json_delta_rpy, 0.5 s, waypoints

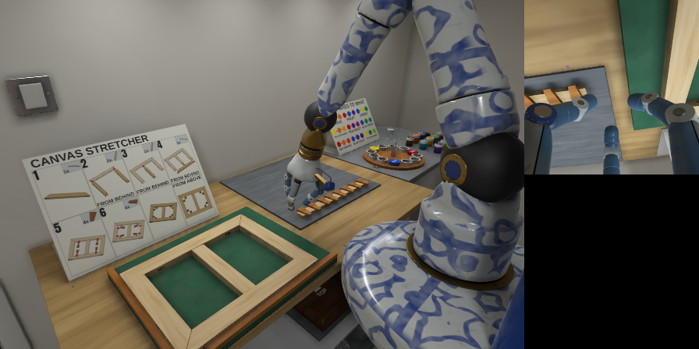R 462 -31 898, 26 0 -96, 61 77 17, 41, tips 0 -27 147, 25 15 147, -25 14 147. Base. Camera -52 533 1325, 69 -59 -42, -66 -75 -2

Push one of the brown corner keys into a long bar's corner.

{"arm": {"position": {"x": 5.4, "y": -52.4, "z": -31.9}, "rotation": {"roll": -2.0, "pitch": -1.6, "yaw": 8.2}, "grip": 0.24, "thumb": {"thumb_x": 0.0, "thumb_y": 1.7, "thumb_z": 0.0}, "index": {"index_x": -3.3, "index_y": -1.8, "index_z": -0.1}, "middle": {"middle_x": 2.8, "middle_y": -1.7, "middle_z": 0.0}}, "base": {"forward": 0.1, "left": 0.0, "turn_left": 0.0}}
